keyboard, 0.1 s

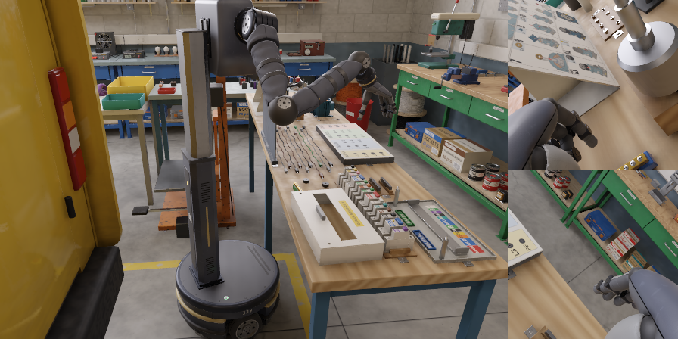R 431 381 1318, 0 100 0, 91 0 41, 96, tips 15 -12 123, 21 106 124, 4 106 125, -13 107 122, -28 104 102. L 156 598 2171, 0 100 0, 13 0 -99, 24, tips 15 -20 125, 15 -74 125, 6 -44 75, -10 -40 66, -21 -39 60. Base. Camera 664, 0 41 91, 100 0 0

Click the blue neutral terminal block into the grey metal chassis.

L> f9 s2 x5 thumb 0 -1 0 index 0 2 0
